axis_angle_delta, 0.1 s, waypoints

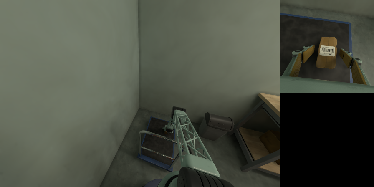R 774 -474 208, 40 -29 -87, -59 -81 0, 118. Base. Head -15 38. Camera 63 187 1651, 76 -20 -62, -26 -97 0

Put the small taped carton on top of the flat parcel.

position: 0.0 0.0 0.1; rotation: -0.53 -0.85 0.02 0.3; gripper: 7.8
base: 0.0 0.0 0.0
head: 0.7 0.4
